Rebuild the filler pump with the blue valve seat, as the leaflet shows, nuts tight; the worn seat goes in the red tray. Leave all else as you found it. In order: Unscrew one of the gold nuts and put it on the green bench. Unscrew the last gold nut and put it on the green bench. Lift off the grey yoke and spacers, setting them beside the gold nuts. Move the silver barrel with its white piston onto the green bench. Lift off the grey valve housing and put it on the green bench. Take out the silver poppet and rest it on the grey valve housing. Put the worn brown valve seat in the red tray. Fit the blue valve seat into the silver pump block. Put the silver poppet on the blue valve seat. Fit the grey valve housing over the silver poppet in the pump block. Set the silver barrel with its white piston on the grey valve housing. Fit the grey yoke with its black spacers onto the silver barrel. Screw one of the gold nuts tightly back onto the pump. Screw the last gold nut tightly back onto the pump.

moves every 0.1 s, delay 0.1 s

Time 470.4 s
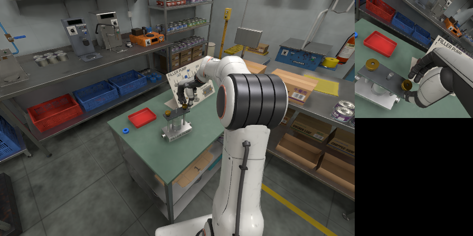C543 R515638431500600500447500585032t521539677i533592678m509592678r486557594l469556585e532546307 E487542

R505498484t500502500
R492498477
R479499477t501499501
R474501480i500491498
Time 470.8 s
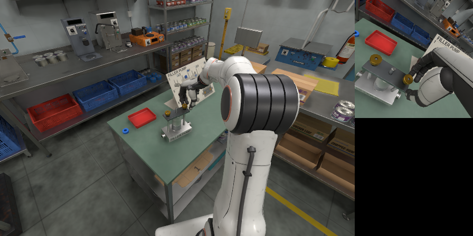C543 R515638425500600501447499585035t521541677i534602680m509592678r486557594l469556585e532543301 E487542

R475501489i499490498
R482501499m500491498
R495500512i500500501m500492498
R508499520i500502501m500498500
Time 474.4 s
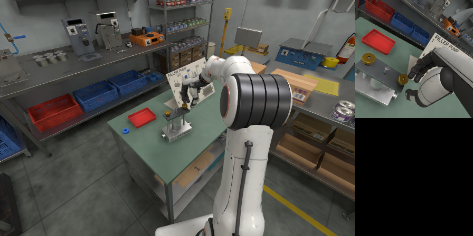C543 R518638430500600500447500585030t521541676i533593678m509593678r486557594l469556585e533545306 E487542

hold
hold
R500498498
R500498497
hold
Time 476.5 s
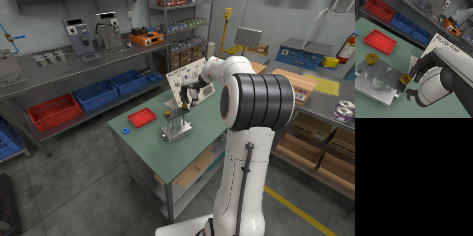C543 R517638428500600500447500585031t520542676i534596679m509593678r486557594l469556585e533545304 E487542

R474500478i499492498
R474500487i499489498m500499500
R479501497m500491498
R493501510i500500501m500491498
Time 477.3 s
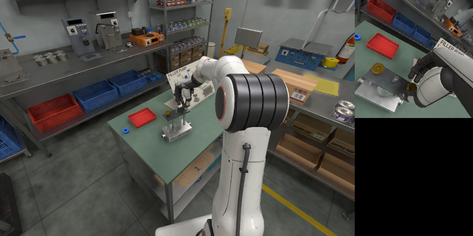C543 R512638430500600499447501585037t525534678i534592678m509592678r486557594l469556585e532545306 E487542

R520499499t495508498
R507499486t499502499
R495498478t501500500
R482498477
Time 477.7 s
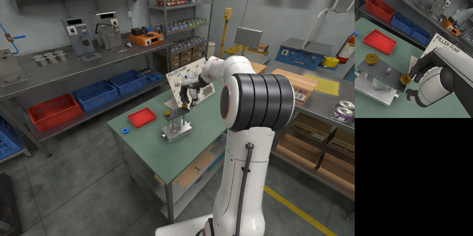C543 R517638428500600500447500585032t520541676i534596678m509593678r486557594l469556585e533545304 E487542

R474500478i500493499
R475500487i499489498
R479501497i499495499m501491498
R492500511i500499500m500491498
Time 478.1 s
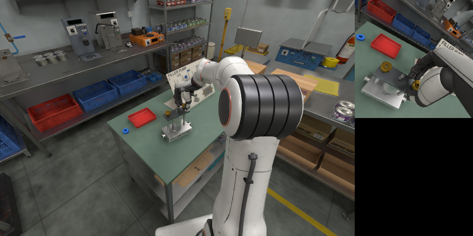C543 R507637422500600501447500585032t521540677i534591678m509597679r486557594l469556585e530542298 E487542

R506500520i500502500m500497499
R518500521m500501500
R526499517i500501500
R527498510t494506499
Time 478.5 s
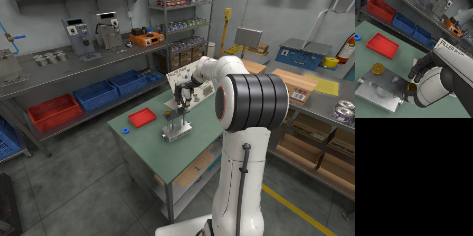C543 R511638429500600499447501585038t526533678i533592678m509592678r486557594l469556585e531545305 E487542

R520499499t495509498
R507499486t499502499
R495498478
R482498477
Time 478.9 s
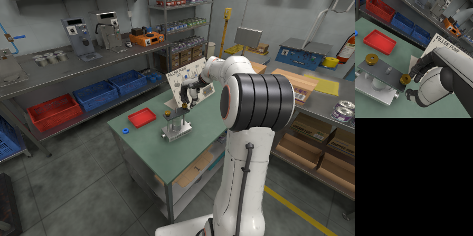C543 R517638428500600500447500585031t520542676i534596678m509593678r486557594l469556585e533545304 E487542

R474500478t501499501i500493499
R475500487i499489499m500499500
R480501497i500495499m500491498
R492500510i500499500m500491498
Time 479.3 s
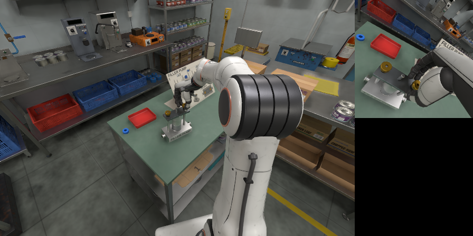C543 R507637422500600501447500585033t521540677i533591678m509597679r486557594l469556585e530542298 E487542

R506500519i500502500
R518499521m500500499
R525499518m500502500
R526499510t495506498
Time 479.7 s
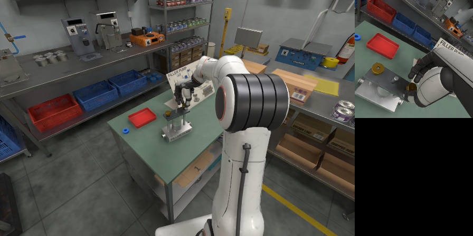C543 R512637430500600499447501585037t524534678i534592678m509592677r486557594l469556585e532545306 E487542

R520499499t496509498
R507498486t499503499
R495498478t500500501
R482499476t501499500
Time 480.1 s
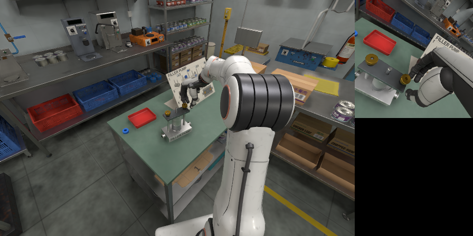C543 R516637427500600501447499585033t520541676i534599679m509593678r486557594l469556585e532544302 E487542

R474500478t501499500i500493498
R475500487i499489498
R479501497m501491498
R492500510i500499500m500491497
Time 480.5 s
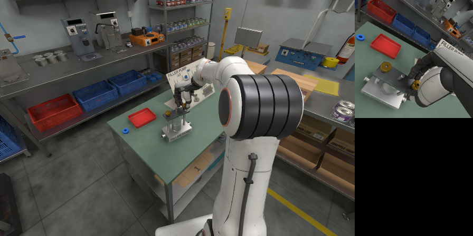C543 R507637422500600501447500585032t521541676i533591678m509597679r486557594l469556585e530542298 E487542

R506500520i500502500m500497499
R518500521m500501500
R526499518
R527498510t495506499
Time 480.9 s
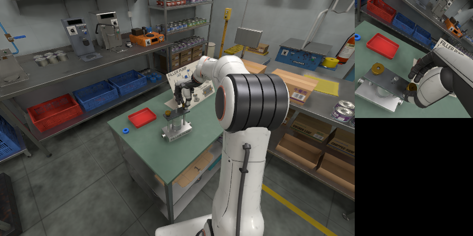C543 R511637429500600499447501585038t524533678i533592678m509592677r486557594l469556585e531544304 E487542

R520499500t498508499
R511499496t499502500
R504498497t501500500
Rt501499500
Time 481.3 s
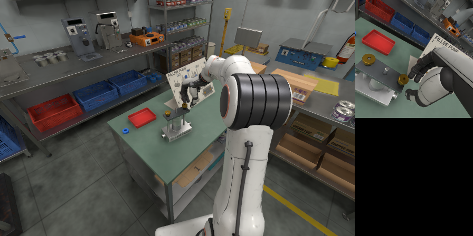C543 R518637430500600500447500585030t521541676i533592678m509593678r486557594l469556585e533545306 E487542

hold
R500500497
R496500488
R491500479
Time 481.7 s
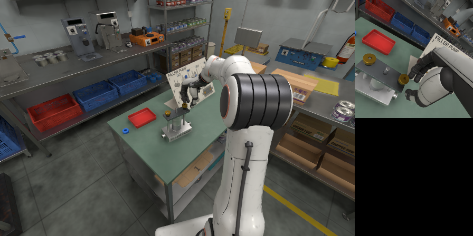C543 R517638428500600500447500585031t521541676i533593678m509593678r486557594l469556585e533544304 E487542

R482499477
R476500479i500492499
R476501488i499490499
R481501497m500490498
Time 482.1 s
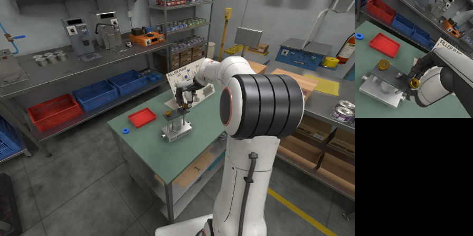C543 R509637422500600501447499585035t521541676i534593678m509601679r486557594l469556585e531542298 E487542

R494501511i500500501m499491498
R507499520i500501500m500497500
R518499521m500501500
R525499517
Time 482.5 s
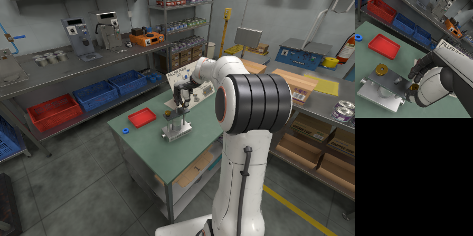C543 R508638427500600499447501585033t524537677i533592678m509591678r486557594l469556585e530544302 E487542

R526499510t496506499i500501500
R519499499t498507499
R507498486t499502500
R495498478
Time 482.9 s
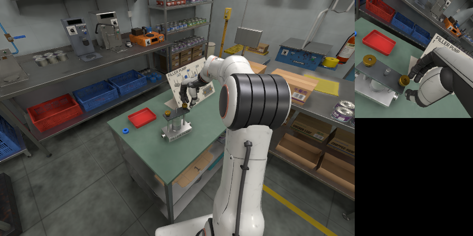C543 R517637428500600500447500585030t521541676i533593678m509592678r486557594l469556585e533545304 E487542

R482499476t501499500
R475500478i500492498
R476501487i499490498m500498500
R481502498m500490498
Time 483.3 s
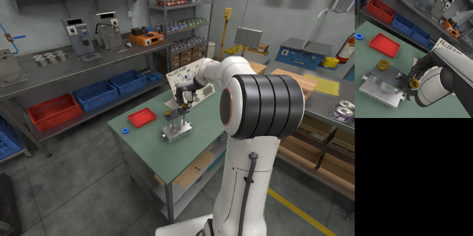C543 R509637422500600501447499585035t521541676i534593678m509601680r486557594l469556585e531542298 E487542

R493501511i500500501m500491498
R506499520m500497499
R518499521i500501500m500501500
R525499517
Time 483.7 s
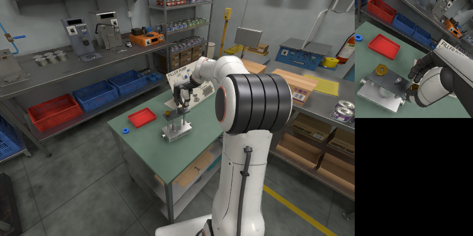C543 R509637428500600499447501585036t525535677i534592678m509591677r486557594l469556585e531544304 E487542

R526499509t496506499i500501500
R518500499t498507499
R499499488t499502500
R482499483
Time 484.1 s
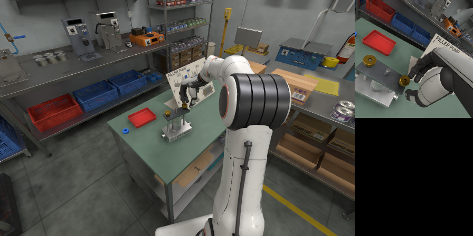C543 R515638429500600500447500585030t520541676i534593678m509592678r486557594l469556585e532545304 E487542

R482499488t501499500
hold
hold
Rt500503500i500496499m500498500
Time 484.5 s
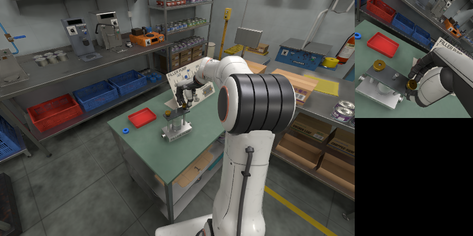C543 R511637426500600500447500585031t521540676i534593678m509592678r486557594l469556585e531543302 E487542

Rt500505500i500494499m500495500
hold
R500499499t500500499i500501500m500499500
Rt501507498i499499500m500498499r500500499l501500499
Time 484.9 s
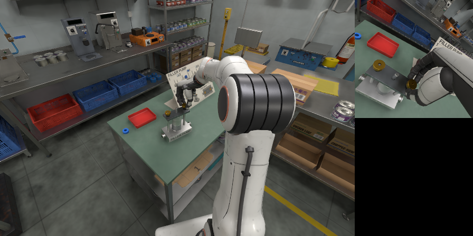C543 R511637426500600500447500585026t521542677i534589678m509590678r486557594l469556585e531543302 E487542

Rt501514496i499495498m500495497r500500496l501500496
hold
Rm500494498r500500496l501501496
R500498499500497500500r500500496l501501496
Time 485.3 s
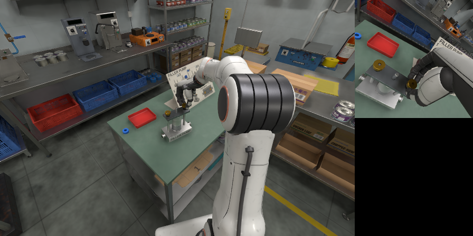C543 R511638426500600500447500585024t521544676i533589677m509589677r486557590l470556581e531543302 E487542

R500498499500486500500i499495499r500500496
R500499499500475500500t501513497r500501496l500501497
R500499499500474501500t501514497i499494499r500501496l500501497
R500498499500482501500t502516496i499493498m499492497r500501496l500501497
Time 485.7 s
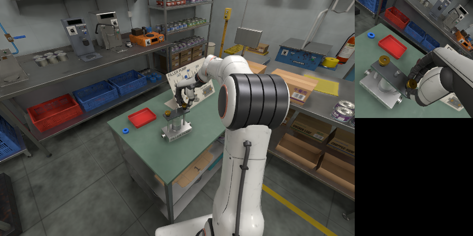C543 R511638426501600500428500569024t521544676i533589677m509590678r486558585l470557577e532545306 E487542

R500497498499488501500t502517495r500501496l500501497
R500496498499490501500i499493498l500501497
R500498499500493500500r499502498l500501498
R500498499500497500500
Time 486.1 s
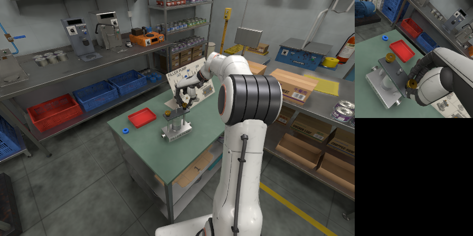C543 R511637426500600500416500554023t521545676i533589678m508589678r486558581l469559573e534549312 E487542

hold
Rr500502499
hold
R500494499
R500486499
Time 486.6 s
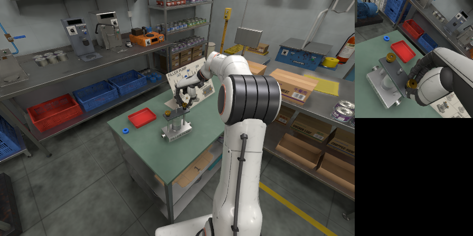C543 R511637426500600500415500553023t521545676i533589678m508589678r486561580l469559572e534549313 E487542

R503480502500502500500
R510480506500504500500
R519491514500509500500
R529510522501514501500
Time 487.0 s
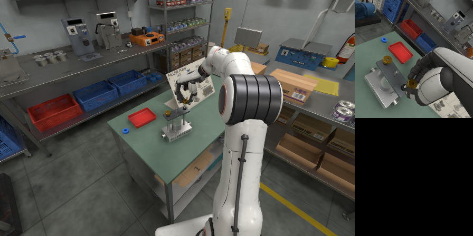C543 R513630427500600500417500556023t522545676i534589678m508589678r486561580l469559572e535549312 E487542

R534525527501517501500
R536531528501519500500
R533532525501518500500
R528536522502517500500
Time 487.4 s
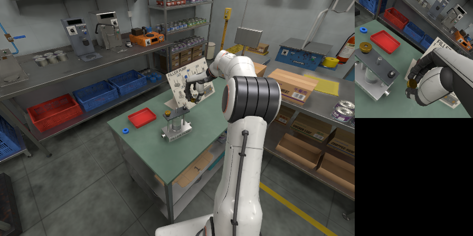C543 R526638438499600500432500574023t522545676i534589678m508589678r486561580l469559572e538553318 E487542

R522542517502513500500t500516495i499492497m500491496
R514548510
R509553505
R504554502
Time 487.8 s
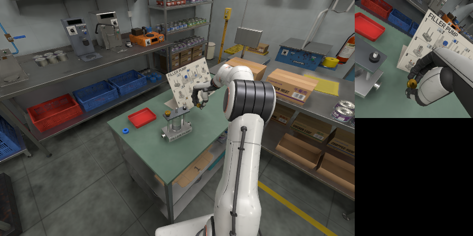C543 R536656446498600500447499585023t521545676i534588677m508589677r486561580l469559572e541559325 E487542

R501550500
R500543499
R500530498
R500518498
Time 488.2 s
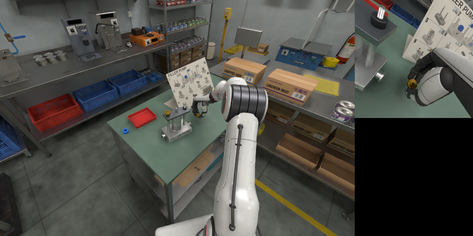C543 R537677447498600501446499584023t521545676i534588677m508589677r486561580l469559572e543566331 E487542

R500508499
hold
hold
hold
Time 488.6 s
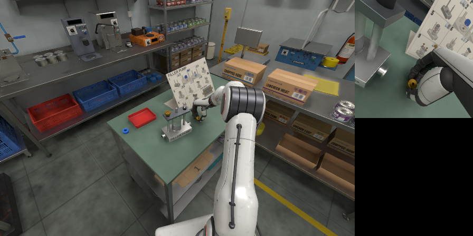C543 R537683447499600501446498584023t521545676i534588677m508589677r486561580l469559572e543568333 E487542

R499499499
hold
R499499499
R499499499
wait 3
Rt501508498i499497499m500496498
Rt499500500i500499500m500499500
Rt500499500i500501500m500501500
Rt500498500i500501500m500501500
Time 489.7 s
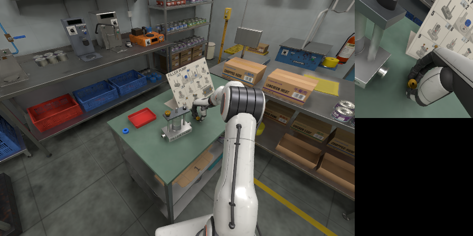C543 R537683447499600501446498584025t521543676i534589677m509590678r486561580l469559572e543568333 E487542

R500499499t500498500i500502500m500502500
Rt500497500i500503500m500503500
Rt500491500i500508500m500508500r500497504l501498504
Rt501490500r500496505l500498504
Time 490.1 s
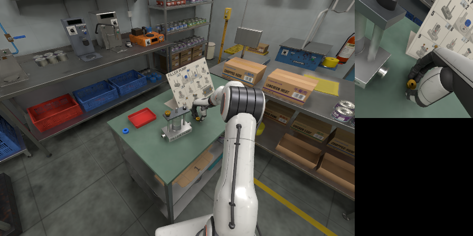C543 R537683447499600501446498584029t521541676i534591677m509592678r486561580l469559572e543568333 E487542

Rt501491500r500498509l501497508
R501499499t500497500r500499505
Rt500501500r500500503l501500504
Rr500500503l500500502
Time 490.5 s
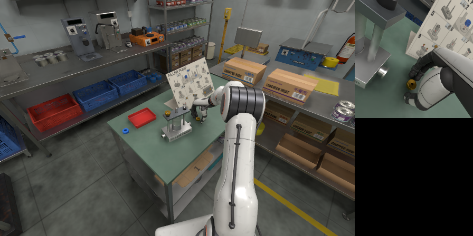C543 R537683447499600501446498584046t521531676i534598677m509599678r486558588l469556580e543568333 E487542

Rr500500503l500500503
Rt500501500r500500503
R500492499r500500503l501500502
R500480499i500501501
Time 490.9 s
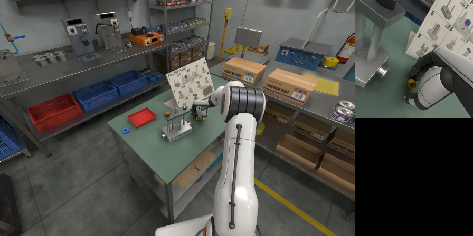C543 R537683447499600501446498584044t522533676i534598677m509599678r486558592l469556584e543568332 E487542

R500465499
R500454499
R500448499
R500446500
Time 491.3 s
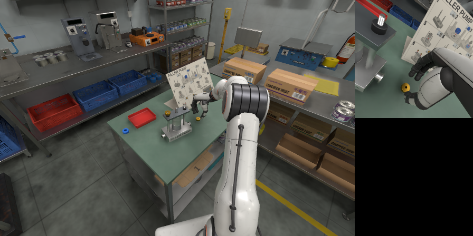C543 R537670447499600502447498584045t522533676i534599678m509599678r486558593l470556584e542563328 E487542

R498447498
R495447496
R488451490
R479457484
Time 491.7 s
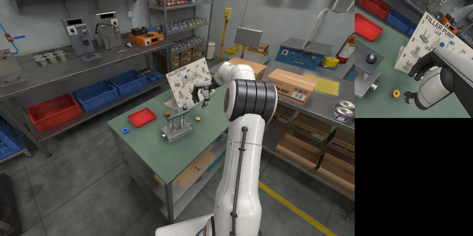C543 R535644446499600502447498585045t522533676i534599678m509599678r486558593l470556584e540555320 E487542

R469468477499500499500
R462479472
R459488469
R459492469499500500500
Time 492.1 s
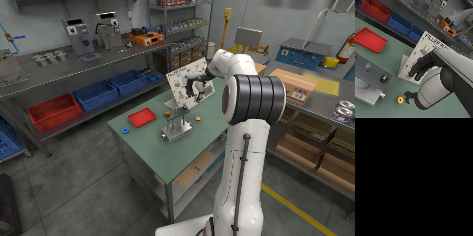C543 R524633438500600502447498585045t522533676i534599678m509599678r486558593l470556584e535548311 E487542

R459493469
R458493469
R459492468
R459492468499500500500
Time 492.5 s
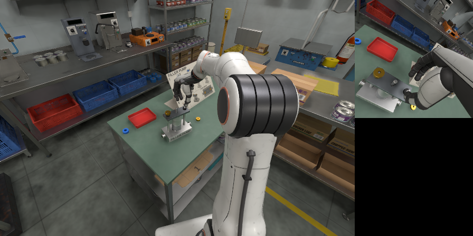C543 R506630425500600501447499585045t522533676i534599678m509599678r486558593l470556584e530542298 E487542

R464493472
R471495478499499500500
R482496486
R493498494
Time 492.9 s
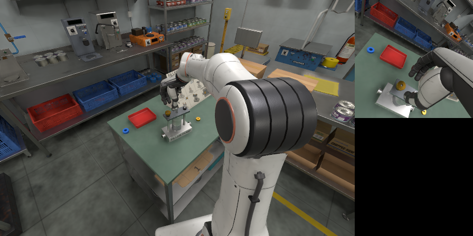C543 R490627413501600501447499585045t522533676i534599678m509599678r486558593l470556584e527538288 E487542

hold
hold
hold
hold
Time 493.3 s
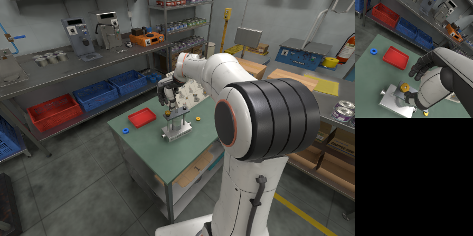C543 R488627412500600500447500585045t522533676i534599678m509599678r486558593l470556584e527538287 E487542

R496504496t500502500i500496499m500498500
R491511492t500504500i500494499m500495500
R488517490i500495500
R488519491500500500500t500503500i500497500m500496500
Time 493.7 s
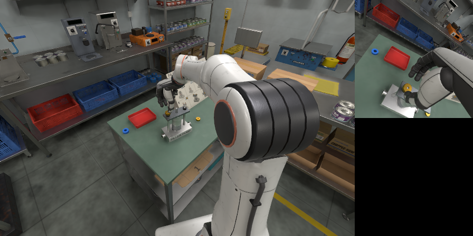C543 R485631410500600500447500585038t522536676i534595677m509596678r486558593l470556584e526538287 E487542

R491519493t500503500
R495516496i500499500
R502508507t500503500i499498500m500498500
R510502517t499500500i500499500m500499500
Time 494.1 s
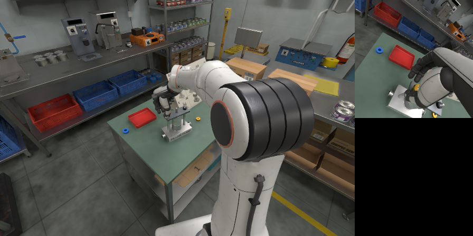C543 R482638408500600500447500585033t522539676i534593678m508593678r486558593l470556584e525538288 E487542

R519499521t500503500i500499500m500498500
R525499518t500510498i500496499m500495498r500500497l500500497
R527498510t497521495i499492498m500492497r500500496l501500496
R521498500t497506499i500502500m500502500r500500501l500500501
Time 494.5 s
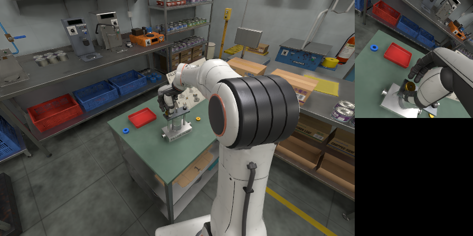C543 R490639416500600500447500585029t523539677i533590677m508589677r486557592l470556583e526540294 E487542

R507499486t499496501
R495499478t499490502
R482499475t500496501i500501501
R474500477
